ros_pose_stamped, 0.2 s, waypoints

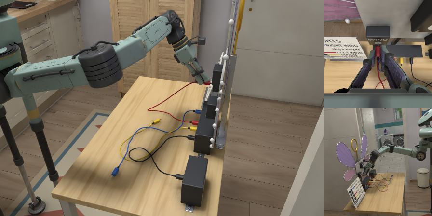R 725 450 200, 57 13 -81, 21 -98 -1, 13. Base. Camera 1003 -451 675, -37 74 -55, 89 45 1
pose: {position: {x: 0.7254, y: 0.4496, z: 0.2001}, orientation: {x: -0.946, y: -0.099, z: -0.307, w: 0.036}}
gripper: {position: 0.0126}
base: {forward: 0.0000, left: 0.0000, turn_left: 0.000}

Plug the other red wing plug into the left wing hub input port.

pose: {position: {x: 0.7302, y: 0.4513, z: 0.2001}, orientation: {x: -0.944, y: -0.099, z: -0.311, w: 0.036}}
gripper: {position: 0.0001}
